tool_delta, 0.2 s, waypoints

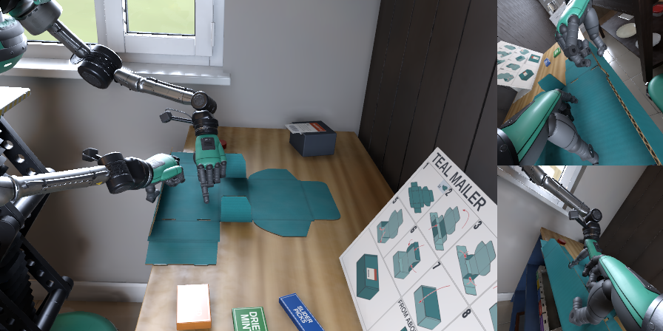R -172 521 957, 12 87 47, 50 -46 73, 27, tips 15 18 106, 16 76 107, 6 43 74, -10 40 66, -22 39 60. L -87 567 1042, 1 100 0, -21 0 98, 72, tips 15 12 123, 16 -106 123, 6 -44 74, -10 -40 66, -21 -39 60. Base. Camera 1419, 2 43 90, 100 -5 0

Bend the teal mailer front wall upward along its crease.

R489448483496498504499t499500500i500500501m501499500r500500500l500500500 L503502505500501500485t505496501i501504501m500500500r500499499l500500499 B500500500
